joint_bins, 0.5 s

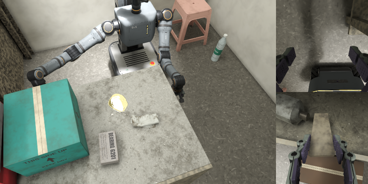R joints 46 68 53 74 -87 138, 538 -668 538, 62 12 -77, 18 -98 -1, 47. L joints 45 -16 70 -12 -115 6, 596 97 354, 0 0 -100, 0 -100 0, 106. Torso joints 133. Camera 1212 -388 1590, -52 18 -84, 32 95 1

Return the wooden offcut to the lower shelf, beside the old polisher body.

154 106 69 136 145 63 91 128 128 128 128 128 128 255 128
